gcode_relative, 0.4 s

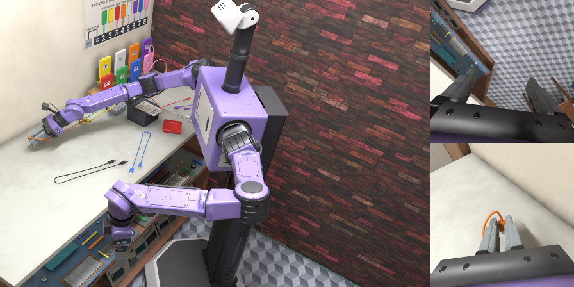R 743 -266 63, 78 24 -57, 30 -95 0, 15. L 450 420 199, 0 0 -100, 0 100 0, 94. Base. Camera 549 1213 1215, -30 -75 -59, -95 24 18

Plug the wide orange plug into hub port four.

T1 G91 G1 X13.4 Y62.1 Z4.3 A1.3 B-2.1 C4.4 S0.0
